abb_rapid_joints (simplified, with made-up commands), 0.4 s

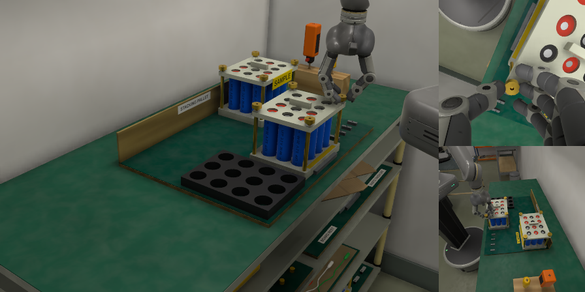R joints -26 25 -32 127 14 39 -82, 481 -18 175, 0 0 -100, 67 74 0, 19, tips 0 -22 175, 30 14 176, 0 21 178, -30 14 176. Torso joints 837. Base. Camera -394 843 623, 77 -45 -45, -49 -87 2
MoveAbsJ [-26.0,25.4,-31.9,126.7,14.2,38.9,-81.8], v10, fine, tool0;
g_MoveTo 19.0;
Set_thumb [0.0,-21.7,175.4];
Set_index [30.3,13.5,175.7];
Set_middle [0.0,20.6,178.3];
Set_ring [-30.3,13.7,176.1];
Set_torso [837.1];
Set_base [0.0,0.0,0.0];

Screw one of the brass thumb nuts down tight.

MoveAbsJ [-37.9,30.3,-46.1,126.2,25.3,43.6,-38.7], v150, fine, tool0;
g_MoveTo 4.0;
Set_thumb [0.0,-14.1,172.8];
Set_index [30.3,14.5,176.2];
Set_middle [0.0,12.3,175.9];
Set_ring [-30.3,14.8,176.1];
Set_base [0.1,0.0,0.0];
